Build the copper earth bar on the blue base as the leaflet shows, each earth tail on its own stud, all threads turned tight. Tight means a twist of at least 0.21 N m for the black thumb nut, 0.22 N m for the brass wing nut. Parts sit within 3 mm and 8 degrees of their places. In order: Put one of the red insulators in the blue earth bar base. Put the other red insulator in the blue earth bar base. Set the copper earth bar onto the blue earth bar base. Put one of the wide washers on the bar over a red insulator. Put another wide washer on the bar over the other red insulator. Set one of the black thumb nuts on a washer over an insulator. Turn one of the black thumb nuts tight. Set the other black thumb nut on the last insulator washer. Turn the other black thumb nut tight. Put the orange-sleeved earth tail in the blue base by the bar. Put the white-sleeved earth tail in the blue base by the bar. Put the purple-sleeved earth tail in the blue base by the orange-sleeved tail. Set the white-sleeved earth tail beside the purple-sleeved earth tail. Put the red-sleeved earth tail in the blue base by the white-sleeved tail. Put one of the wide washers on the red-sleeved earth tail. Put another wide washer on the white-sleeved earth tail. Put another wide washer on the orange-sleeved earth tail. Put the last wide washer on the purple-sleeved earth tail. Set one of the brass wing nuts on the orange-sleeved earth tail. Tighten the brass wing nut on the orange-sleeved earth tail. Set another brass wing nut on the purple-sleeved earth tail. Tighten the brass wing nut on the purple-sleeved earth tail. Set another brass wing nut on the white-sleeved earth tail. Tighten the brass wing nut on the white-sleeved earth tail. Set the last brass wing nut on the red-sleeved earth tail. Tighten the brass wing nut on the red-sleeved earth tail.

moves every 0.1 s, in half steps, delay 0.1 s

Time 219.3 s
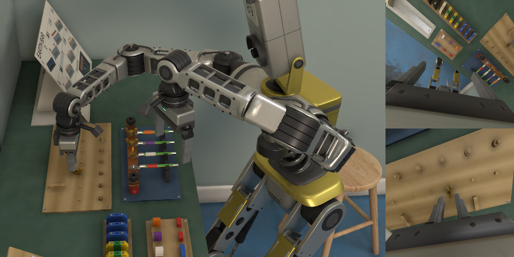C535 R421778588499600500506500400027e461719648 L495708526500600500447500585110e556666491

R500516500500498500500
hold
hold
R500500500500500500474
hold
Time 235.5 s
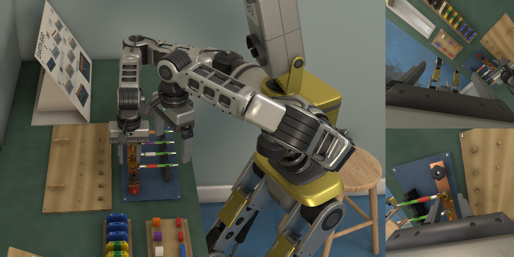C535 R464768585499600500401500490038e464715658 L495708526500600500447500585110e556666490

R475500466
R466500491e497494490
R461500512e504492516
R470500532
R484500547
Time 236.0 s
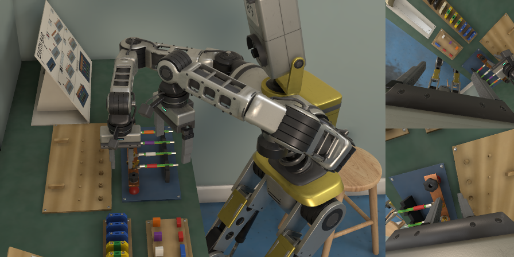C535 R457768582500600500401500490039e463714654 L495708526500600500447500585110e556666490

R506500549
R524500537
R535500511
R539502488
R529502466
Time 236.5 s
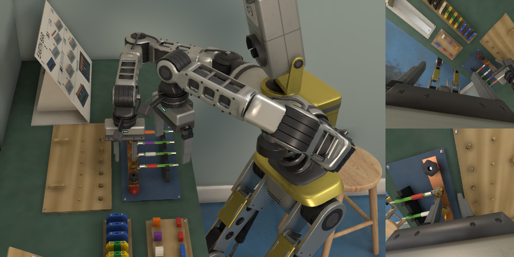C535 R462768588499600500401499490038e465714660 L494708526500600500447500585110e556666490

R514500454
R492500452
R474500464
R465500489
R462500514
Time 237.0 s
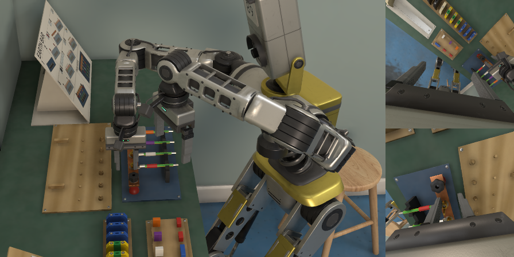C535 R460768579500600500401500489039e462715651 L495708526500600500447500585110e556666491

R471500534
R485500549
R506500549
R526502536
R537502510
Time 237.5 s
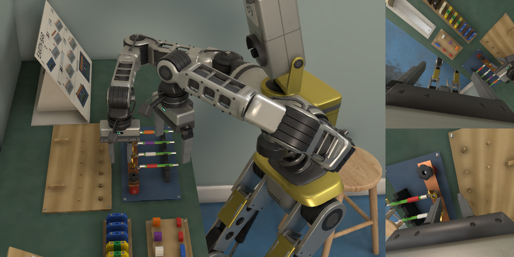C535 R458768588499600499401499490037e465715661 L494708526500600500447500585110e556666490

R537502489
R529500466e485492467
R514500454e482494453
R492500452
R476500463
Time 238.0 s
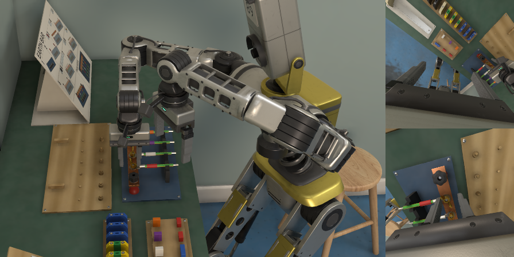C535 R463769581500600500401500489038e462714653 L495708526500600500447500585110e556666491

R465500489
R461500512
R471500534
R485500549
R506500549
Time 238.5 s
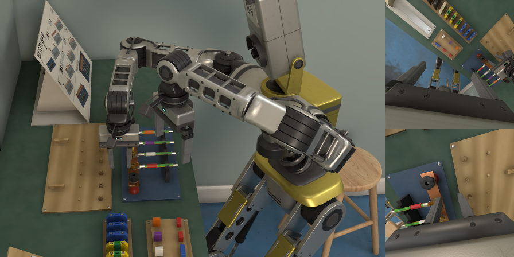C535 R456769584500600500401500490038e464715657 L495708526500600500447500585110e556666491

R522498536
R517490518
R508480502502506499500
R523482483500544500500
R547492468500582500500
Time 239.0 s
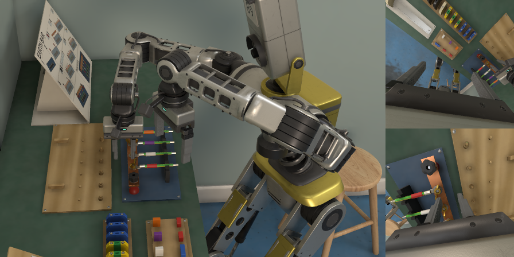C535 R461766588499600500400499503038e465714660 L494708526500600500447500585110e556666491

R540498474500568500500
R517500489
R504500498499506498500
R500500500
hold
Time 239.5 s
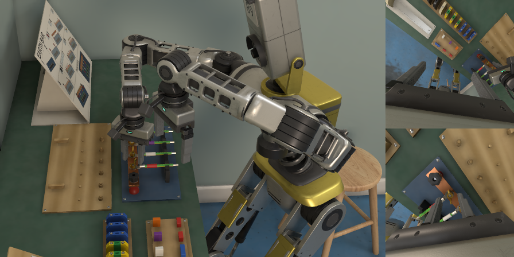C535 R466766584500600500406500533038e464714657 L495708526500600500447500585110e556666491

R500512500500506500500e500496500
R500524500500512500462
R500522500500510500500
hold
hold
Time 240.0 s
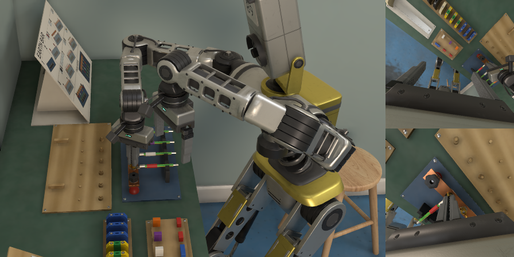C535 R466769584500600500408500539003e464714657 L495708526500600500447500585110e556666490

R500504500500502500500
R500504500500522500500
R500504500500548500500
R500504500500574500500
R500504500500594500500
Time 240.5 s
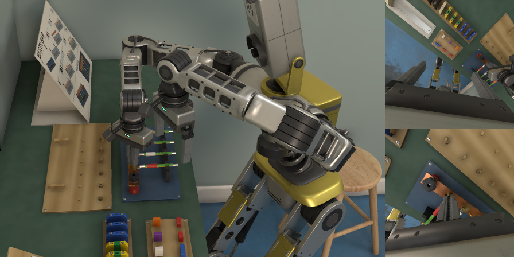C535 R466769584500600500425500566003e464715657 L495708526500600500447500585110e556666490

R500504500500604500500
R500504500500606500500
R500504500500592500500e499494503
R500504500500574500500
R500504500500546500500
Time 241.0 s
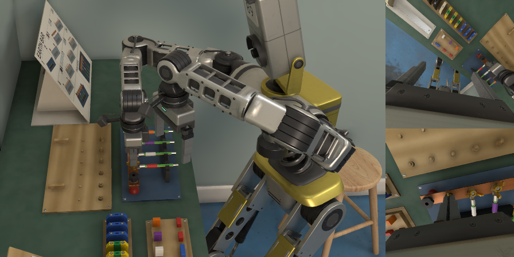C535 R466769584500600500493500600003e464715657 L495708526500600500447500585110e556666491

R500504500500520500500
hold
hold
R500500500500500500500
hold
hold
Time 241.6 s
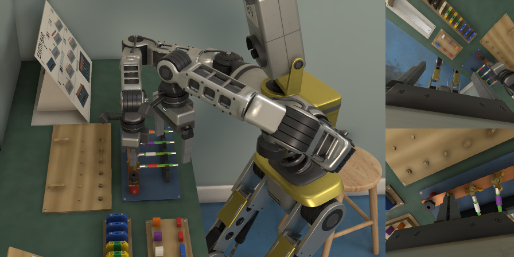C535 R466769584500600500505500600003e464715657 L495708526500600500447500585110e556666491

hold
R500500500500502500523
hold
hold
hold
hold
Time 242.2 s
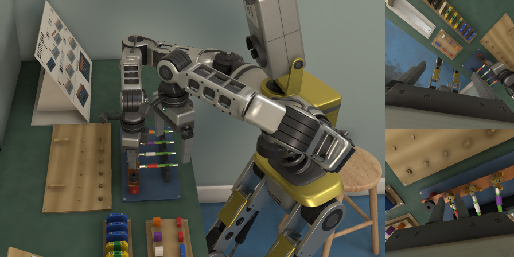C535 R466769584500600500506500600026e464715657 L495708526500600500447500585110e556666491

hold
R500482500500504500500e500486500 Le500490496
R499464503500504500540
R494450514500498500540
R491444530500492500540
R485432549500488500540
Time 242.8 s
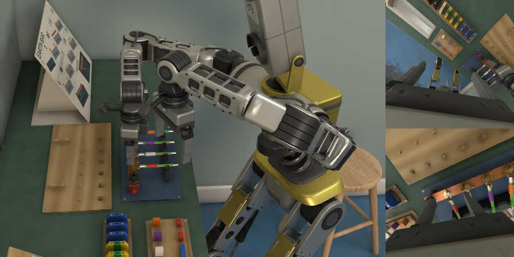C535 R465759588500600500505500600078e465710660 L494708526500600500447500585110e556665490

R481424562500486500533
R479420570500486500500
R477424571500486500500
R479442563502486499500
R483464550502490499500
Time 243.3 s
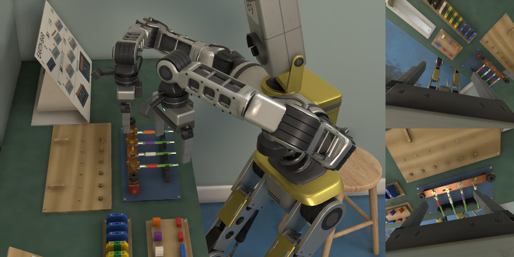C535 R460740605500600499492501600110e473706673 L495708526500600500447500585110e556665490

R492492527
R498510510500498500500
R501512502
R499506498
R499502498
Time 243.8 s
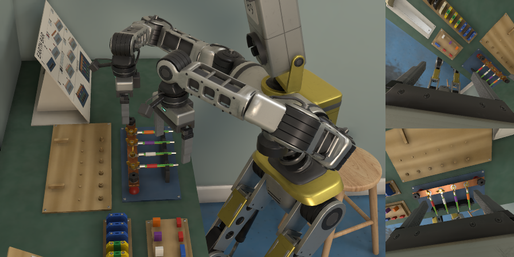C535 R459740609500600500489500599110e475707676 L495708526500600500447500585110e556665490

hold
hold
hold
hold
hold
